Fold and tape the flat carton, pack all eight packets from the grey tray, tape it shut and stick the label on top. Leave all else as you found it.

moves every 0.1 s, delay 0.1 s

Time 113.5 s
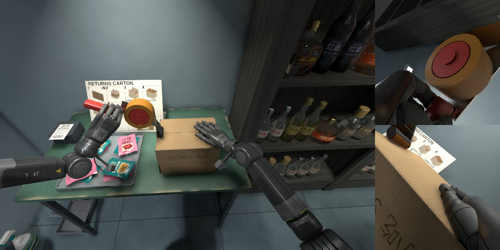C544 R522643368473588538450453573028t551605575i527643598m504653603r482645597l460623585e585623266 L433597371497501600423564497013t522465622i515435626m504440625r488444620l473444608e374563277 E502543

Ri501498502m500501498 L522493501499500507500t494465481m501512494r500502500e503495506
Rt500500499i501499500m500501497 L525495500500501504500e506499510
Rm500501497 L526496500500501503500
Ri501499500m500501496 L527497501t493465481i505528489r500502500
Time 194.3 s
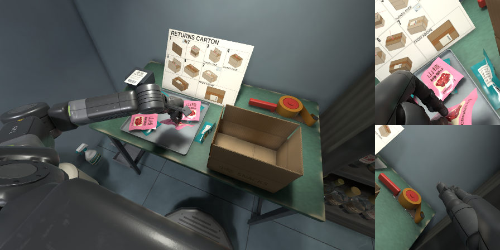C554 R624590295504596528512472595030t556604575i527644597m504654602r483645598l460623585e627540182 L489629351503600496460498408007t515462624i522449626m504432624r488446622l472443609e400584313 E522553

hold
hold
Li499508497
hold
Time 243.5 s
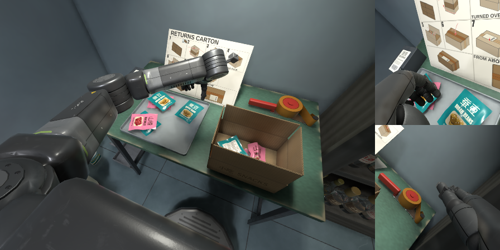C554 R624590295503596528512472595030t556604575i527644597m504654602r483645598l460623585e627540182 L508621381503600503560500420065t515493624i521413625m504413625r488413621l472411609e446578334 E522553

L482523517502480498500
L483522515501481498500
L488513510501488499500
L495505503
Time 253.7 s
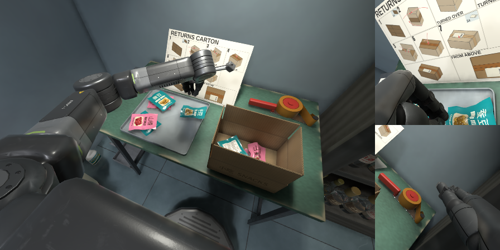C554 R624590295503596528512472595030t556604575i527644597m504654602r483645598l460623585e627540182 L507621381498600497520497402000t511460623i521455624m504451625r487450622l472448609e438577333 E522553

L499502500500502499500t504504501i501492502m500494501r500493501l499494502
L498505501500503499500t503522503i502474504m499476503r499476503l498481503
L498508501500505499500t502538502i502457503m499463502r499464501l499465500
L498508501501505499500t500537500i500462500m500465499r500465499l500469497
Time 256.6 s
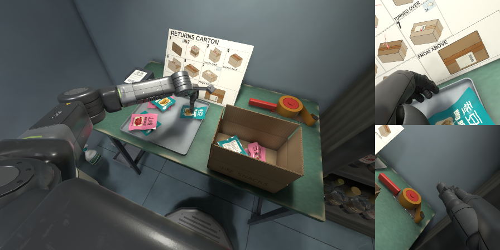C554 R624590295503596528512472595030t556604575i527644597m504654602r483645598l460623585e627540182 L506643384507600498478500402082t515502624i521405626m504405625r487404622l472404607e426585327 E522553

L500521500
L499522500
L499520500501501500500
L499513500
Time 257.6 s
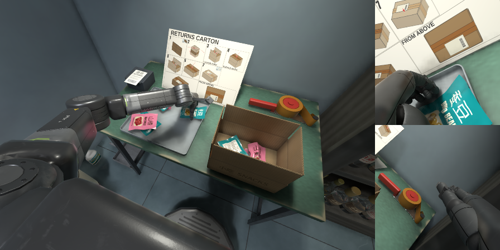C554 R624590295503596528512472595030t556604575i527644597m504654602r483645598l460623585e627540182 L506654384506600499478500403082t515502624i521405626m504405625r487404622l472404607e428589326 E522553

L499502500
Lt500495500i500503500m500505500r500504500l500504502
hold
Lt500495500i500503500m500505500r500504500
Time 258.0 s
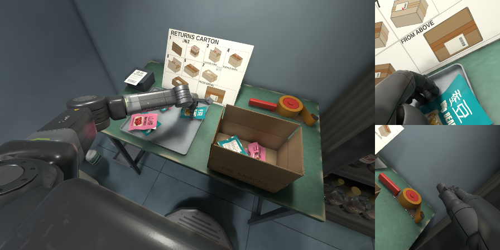C554 R624590295503596528512472595030t556604575i527644597m504654602r483645598l460623585e627540182 L506655384506600499478500403081t515501624i521405626m504405625r487405622l472404607e428589326 E522553

Lt500495500i500503500m500505500r500504500l500503501
Lt500495500i500503500m500505500r500504500l500507501
L500500500t500495500i500503500m500505500r500504500l500507501
L500501500t500495500i500503500m500505500r500504500l500506500
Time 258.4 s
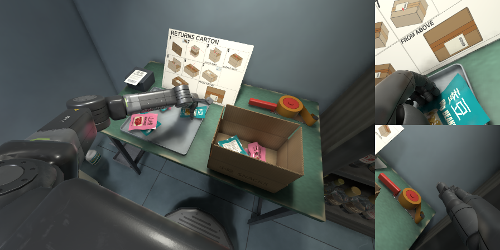C554 R624590295503596528512472595030t556604575i527644597m504654602r483645598l460623585e627540182 L506655384506600499478500403068t515495624i521410626m504412625r487411622l472413609e428589326 E522553

L500502500t500495500i500503500m500505500r500505500l500505500
Lt500495500i500503500m500505500r500505500l500505500
L499502499t500495500i500503500m500505500r500505500l500505500
Lt500495500i500503500m500505500r500505500l500505500
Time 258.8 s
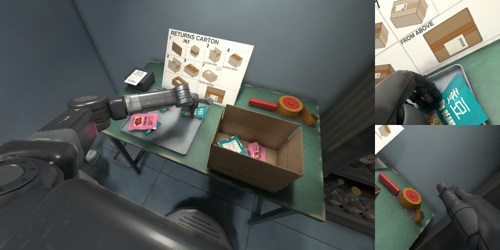C554 R624590295503596528512472595030t556604575i527644597m504654602r483645598l460623585e627540182 L506655385507600499478501403061t515490624i521413626m504416625r487416622l472419609e428589326 E522553

Li500504500m500505500r500505500l500505500
Lt500496500m500505500r500505500l500505500
Lt500496500i500504500m500505500r500505500l500505500
Lt500496500i500504500m500505500r500506500l500505500
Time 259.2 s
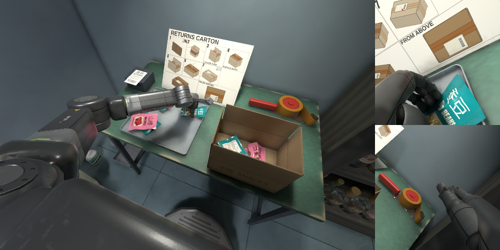C554 R624590295503596528512472595030t556604575i527644597m504654602r483645598l460623585e627540182 L506655385507600500478501403054t515487624i521417626m504420625r487422622l472426609e428590326 E522553

Lt500496500i500504500m500505500r500506500l500505500
Lt500496500i500504500m500505500r500506500l500505500
Lt500495500i500505500m500505500r500506499l501505500
Lt500495500m500505500r500506499l501505500
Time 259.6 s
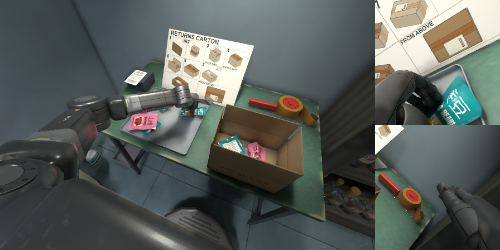C554 R624590295503596528512472595030t556604575i527644597m504654602r483645598l460623585e627540182 L506655385507600499478501403046t515483624i521420626m504425625r487428622l472432609e428590326 E522553

Lt500495500i500505500m500505500r500506500l500505500
Lt500495500i501506500m500505500r500505500l500505500
Lt500495500i501506500m500505500r500505500l500505500
L498503499t500495500i500506500m500505500r500506500l500505500
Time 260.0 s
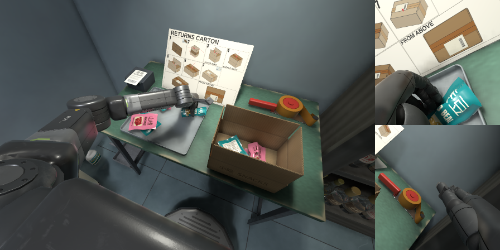C554 R624590295503596528512472595030t556604575i527644597m504654602r483645598l460623585e627540182 L506655385507600500478501403036t515478625i521425626m504430625r487435622l472438609e428590326 E522553

Lt500494500i500507500m500505500r500505500l500505500
L498502499t500494499i500507499m500505500r500506500l500505500
L498502500t499494499i500507499m500505500r500506500l500505500
Lt499494500i500506500m500505500r500506500l500505500
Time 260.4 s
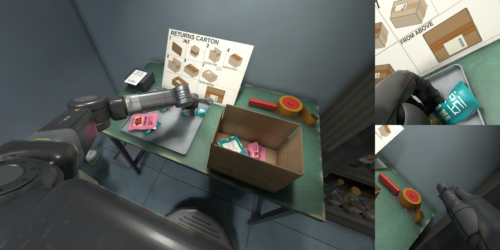C554 R624590295503596528512472595030t556604575i527644597m504654602r483645598l460623585e627540182 L506655385507600499478501403026t516474625i521432626m504435625r487440622l472444609e428590326 E522553

Lm500504500r500506500l500505500
Lt500496500i500505500m500504500r500506499l501504500
Lt499495500i500506500m500505500r500506499
Lt499494500i500507500m500505500r500506500
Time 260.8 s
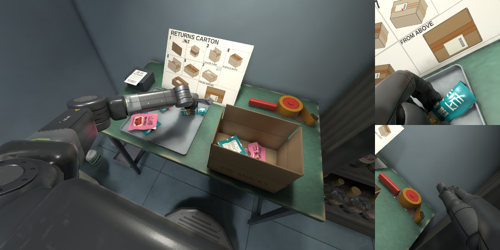C554 R624590295503596528512472595030t556604575i527644597m504654602r483645598l460623585e627540182 L506655385507600499478501403016t516469625i521437626m504440625r487447622l472450609e428589326 E522553

Lt499494500i500507500m500505500l500501500
L498503499t500493500i500508499m500505500
Lt500493500i500502499m500506500
Lt500493500m500506500
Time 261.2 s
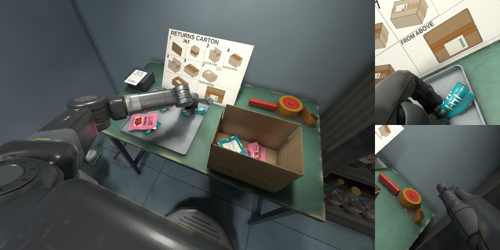C554 R624590295503596528512472595030t556604575i527644597m504654602r483645598l460623585e627540182 L506655385507600499478501403004t516463625i521443626m504445626r487453622l472451609e428589326 E522553

L498503499m500506499
L498503499t499495498i500503499r500499500l500499500
L498503499t500490496i499507498m501503498
Lt500485494i499510497m501505497
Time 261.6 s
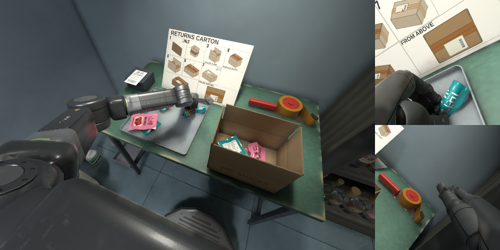C554 R624590295503596528512472595030t556604575i527644597m504654602r483645598l460623585e627540182 L506655385507600499478501403002t516461626i521441626m503448626r487453622l473451609e428589326 E522553

L498502499t501481493i499511497m501505497
hold
hold
hold
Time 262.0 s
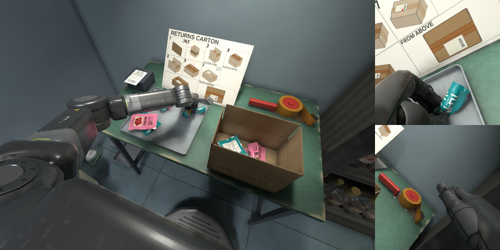C554 R624590295503596528512472595030t556604575i527644597m504654602r483645598l460623585e627540182 L506655385507600499478501403000t517460625i521442626m504447626r487452622l472450609e428589326 E522553

Lm500507497
Lt500483494i499511496
hold
L498502500
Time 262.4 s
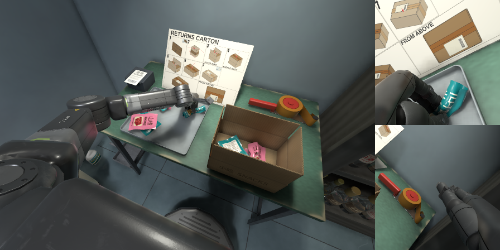C554 R624590295503596528512472595030t556604575i527644597m504654602r483645598l460623585e627540182 L506655385507600499478501403000t517459625i521442627m503446626r487452622l472450609e428589326 E522553

hold
hold
hold
hold
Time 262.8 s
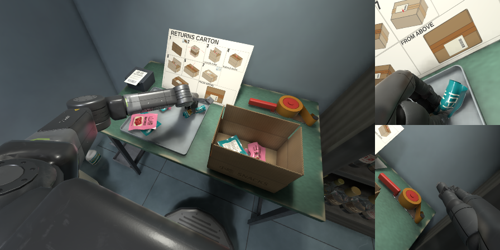C554 R624590295503596528512472595030t556604575i527644597m504654602r483645598l460623585e627540182 L506655385507600499478501403000t516459625i521442627m503446627r487452622l472450609e428589326 E522553

L498502500
hold
hold
hold
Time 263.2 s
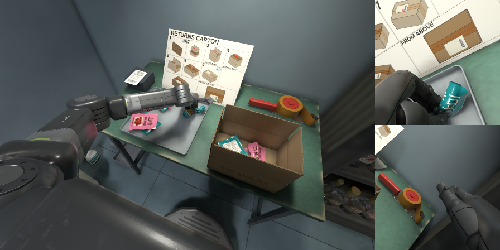C554 R624590295503596528512472595030t556604575i527644597m504654602r483645598l460623585e627540182 L506654385507600499478501403000t515459625i521442627m503446627r487452622l472450609e428589326 E522553

L498502500
hold
hold
hold
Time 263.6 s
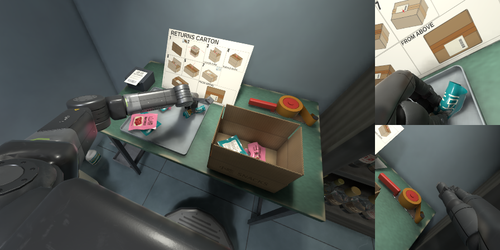C554 R624590295503596528512472595030t556604575i527644597m504654602r483645598l460623585e627540182 L506654385507600499478501403000t515459625i521441627m503446627r487452622l472450609e428589326 E522553

hold
hold
hold
hold
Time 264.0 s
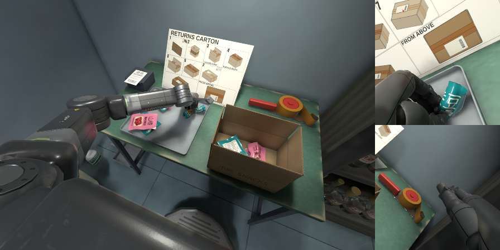C554 R624590295503596528512472595030t556604575i527644597m504654602r483645598l460623585e627540182 L506654385507600499478501403000t515459625i521441627m503446627r487452622l472450609e428589326 E522553

hold
hold
L498494500
L498487500
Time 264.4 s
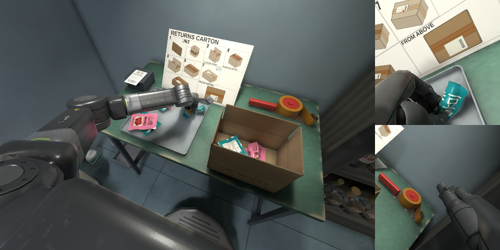C554 R624590295503596528512472595030t556604575i527644597m504654602r483645598l460623585e627540182 L506654385507600499478501403000t515458625i521441627m503446627r487452622l472450609e428589326 E522553

L498481501
L499479500
L499475500
L499475500
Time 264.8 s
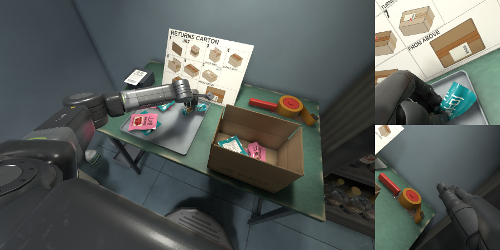C554 R624590295503596528512472595030t556604575i527644597m504654602r483645598l460623585e627540181 L506648384506600499478500403000t515458625i521441627m503446627r487452622l472450609e427587326 E522553

L499483500
L499493499
hold
hold
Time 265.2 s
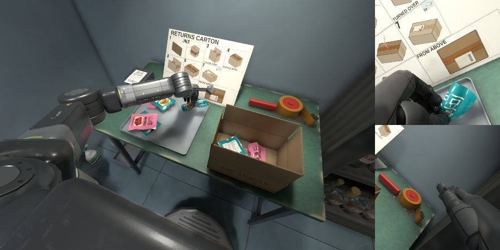C554 R624590295503596528512472595030t556604575i527644597m504654602r483645598l460623585e627540182 L506641384506600499478500403000t515458625i521441627m503446627r487452622l472450609e425584327 E522553

hold
hold
hold
hold
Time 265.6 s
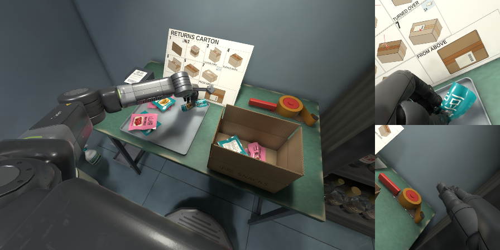C554 R624590295503596528512472595030t556604575i527644597m504654602r483645598l460623585e627540182 L506641384506600499478500403000t515458625i521441627m503446627r487452622l472450609e425584327 E522553

hold
hold
hold
hold
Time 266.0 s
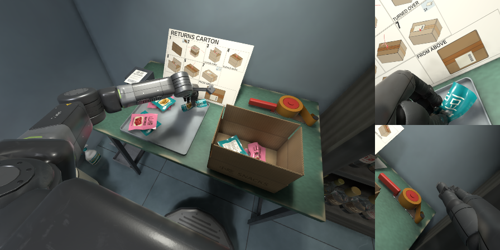C554 R624590295503596528512472595030t556604575i527644597m504654602r483645598l460623585e627540182 L506641384506600499478500403000t515458625i521441627m503446627r487452622l472450609e425584327 E522553

L500497500500501500500
L502487497500507501500
L504475494499514502500
L505468493499519503500e494479507
